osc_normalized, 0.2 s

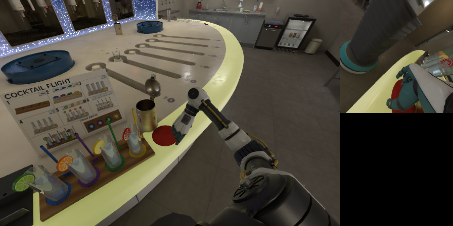R 398 -358 28, 20 10 -97, -43 90 1, 41, tips 15 8 124, 15 85 125, 6 44 75, -10 40 66, -22 39 59. Base. Head -35 41. Camera 64 -54 595, 60 -43 -67, -58 -81 0

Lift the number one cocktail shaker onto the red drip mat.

[-0.030, 0.019, 0.020, 0.069, 0.073, -0.070, 0.14, 0.000, 0.000, 0.000, 0.000, 0.000, 0.000, 0.000, 0.000, 0.000, 0.000, 0.000, 0.000, 0.000, 0.000, 0.000, 0.000, 0.000, 0.000, 0.000, 0.000]
